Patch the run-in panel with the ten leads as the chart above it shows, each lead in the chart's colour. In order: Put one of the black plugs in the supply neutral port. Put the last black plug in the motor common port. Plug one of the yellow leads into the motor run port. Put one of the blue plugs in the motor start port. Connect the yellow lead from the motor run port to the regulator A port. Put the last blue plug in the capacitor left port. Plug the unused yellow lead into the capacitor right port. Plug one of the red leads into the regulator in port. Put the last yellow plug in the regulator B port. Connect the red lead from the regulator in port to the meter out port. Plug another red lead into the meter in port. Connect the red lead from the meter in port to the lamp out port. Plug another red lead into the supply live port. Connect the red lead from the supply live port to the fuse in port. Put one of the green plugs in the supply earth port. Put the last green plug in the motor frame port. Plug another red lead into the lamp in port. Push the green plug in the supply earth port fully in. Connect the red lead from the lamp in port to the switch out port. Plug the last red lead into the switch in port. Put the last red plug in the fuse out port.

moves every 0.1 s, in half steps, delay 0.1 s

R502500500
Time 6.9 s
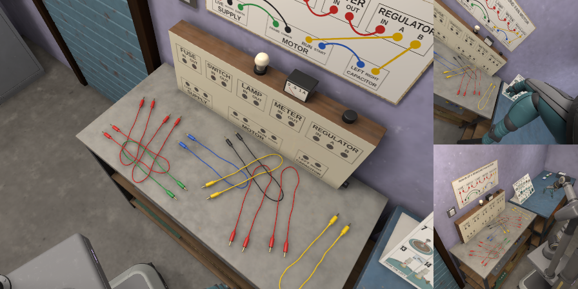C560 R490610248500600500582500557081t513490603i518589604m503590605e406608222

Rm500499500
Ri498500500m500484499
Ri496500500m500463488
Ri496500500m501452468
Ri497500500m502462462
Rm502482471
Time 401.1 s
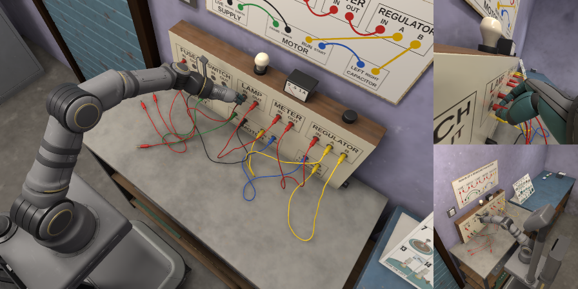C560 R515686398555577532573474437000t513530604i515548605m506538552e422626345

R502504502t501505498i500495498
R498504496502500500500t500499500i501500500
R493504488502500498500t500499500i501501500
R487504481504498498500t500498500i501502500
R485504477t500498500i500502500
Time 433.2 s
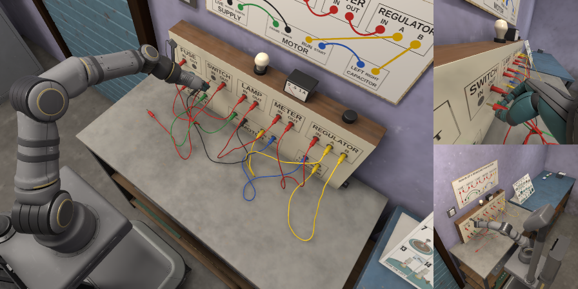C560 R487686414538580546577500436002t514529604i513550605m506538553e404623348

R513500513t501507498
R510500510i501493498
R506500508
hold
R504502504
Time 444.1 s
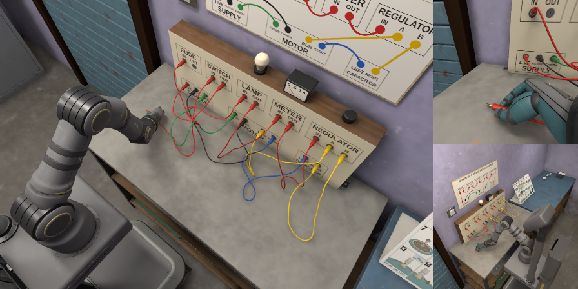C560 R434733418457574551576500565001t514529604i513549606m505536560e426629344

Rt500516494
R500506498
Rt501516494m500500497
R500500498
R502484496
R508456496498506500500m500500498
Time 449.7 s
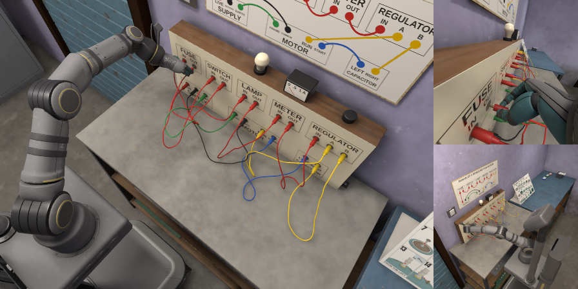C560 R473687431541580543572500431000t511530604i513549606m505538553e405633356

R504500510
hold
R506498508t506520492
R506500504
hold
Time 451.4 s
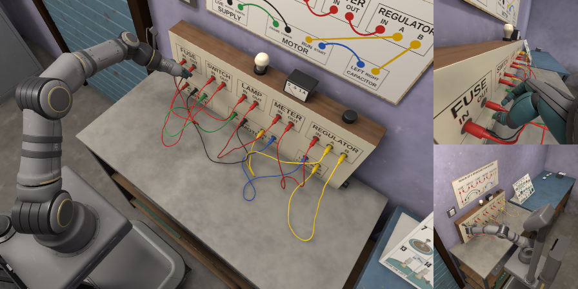C560 R471687428541578547576500435009t513524604i513555605m505537555e402628353

Rm500500503
Rm500500502
Rt500505500i500496500m500500504
R500498498
R500498498500500502500t500505500i500496500
Rt500505500i500496500
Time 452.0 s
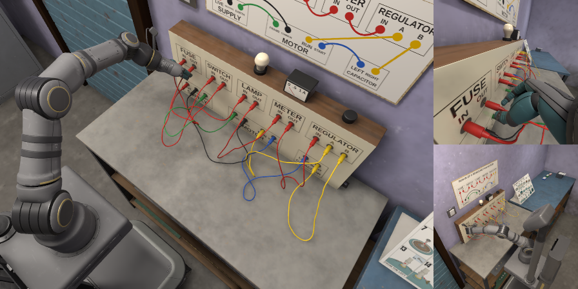C560 R471687428541578547576500435005t513527605i513553605m505536562e402628353

Rt500505500i500496500
Rt500505500i501495500
Ri501495500
Rt500501500i500498500
R504500504t501510496i501491496m500500499
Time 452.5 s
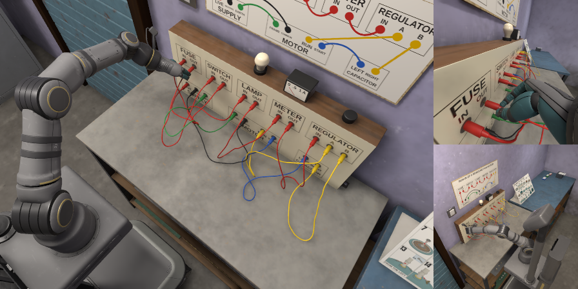C560 R471687428540579547576500435000t513531605i513549606m505536563e402628353

R508498510t502519492i503483492m500500497
R513498515t504526487i505477488
R515496517t504525487i505476487m500500497
R515496521500498500500t505526486i505475486m500500497
R515498523t505525487
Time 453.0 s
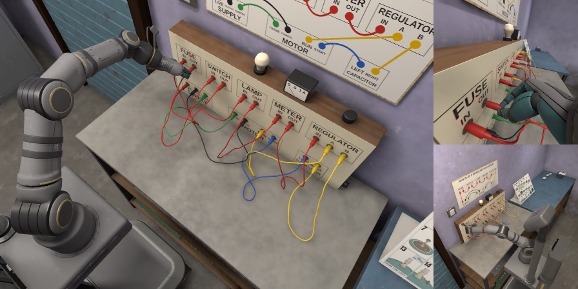C560 R471687429540579546575500434000t511534604i513547605m505536560e403629354

R515500521m500500497
R513500513
R515500513t505524488i505476487m500500497
R513502513t505519491i504481491
Rt504514494i503486494
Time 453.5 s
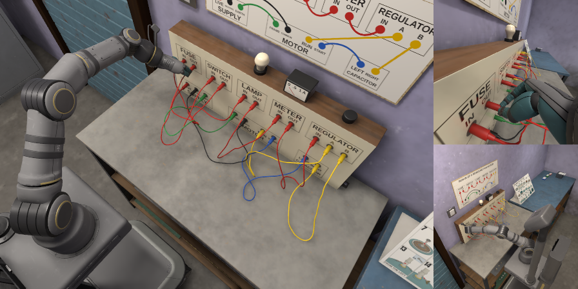C560 R472686430540579546576500434000t511535603i514547605m505537556e404631355

Rt503509497i502491497m500501500
Rt503504499i501495499m500500501
Ri500494498m500500502
Rm500500503
hold
R506504506m500500502
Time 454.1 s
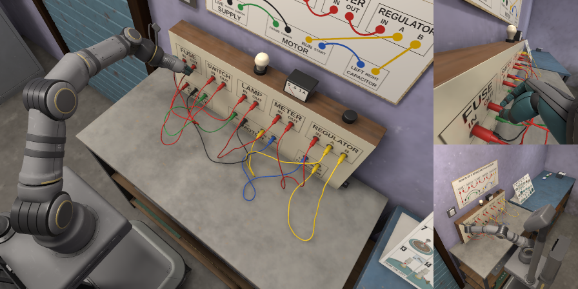C560 R473686431540579547576500435000t507533603i513549605m505537557e405631355

R502506498t506498500i500499499m500500502e488498501
R496508490t506485502i500512501m500499503e484490495
R495506488t506476501i500520500m500499503
R493500488t505476501i500521500
R489478482t502484499i500513499m500500502
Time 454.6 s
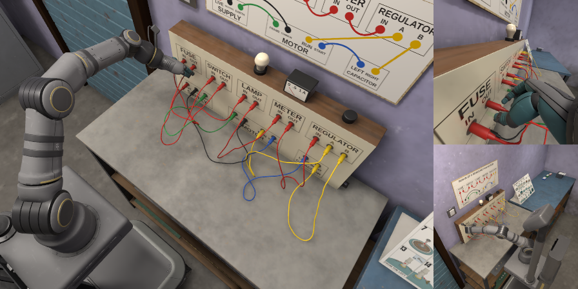C560 R472687430540579547576500435018t512518605i513562606m505536561e403630354

R479458473t500493499m500501501
R458440452
R439432431
R422440412
R413456402t500501500
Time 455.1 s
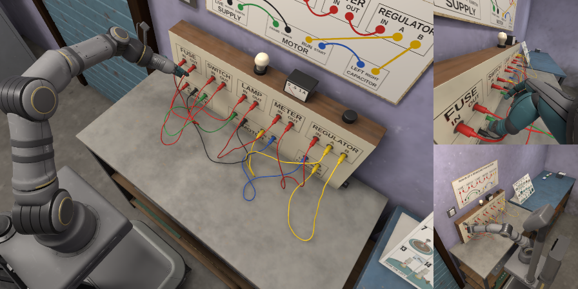C560 R465678422540579547576500435034t513507604i513571605m505537562e399621347

R409474398
R407488396
R405498396
R407506398
R420510412
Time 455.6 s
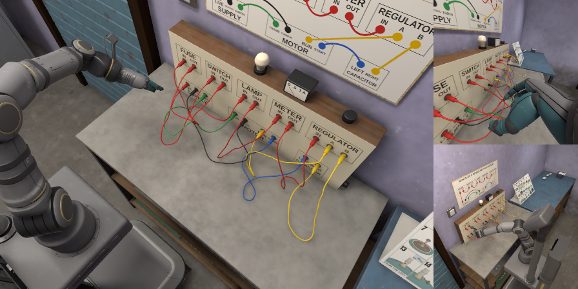C560 R446673402540578548576501436033t513508604i513571605m505537562e394608326

R439510431
R462508456
hold
hold
hold
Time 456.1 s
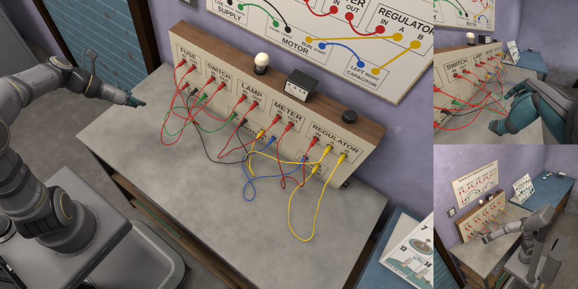C560 R436675390540579547576500435033t513508604i513571605m505537562e395604314

hold
hold
hold
hold
R502500502
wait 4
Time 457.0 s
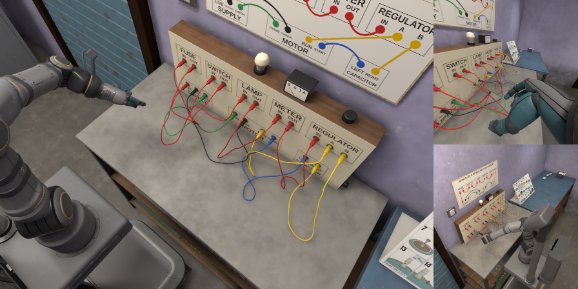C560 R436675391540579547576500435033t513508604i513571605m505537562e395604314

hold
hold
hold
hold
hold
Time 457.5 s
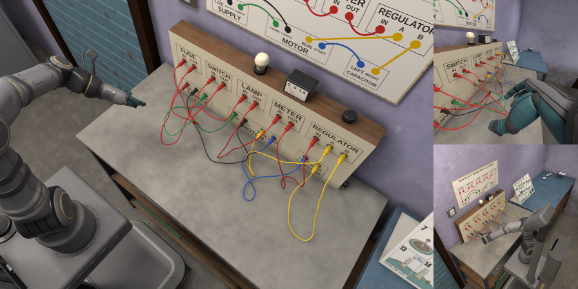C560 R436675391540579547576500435033t513508604i513571605m505537562e395604314

done
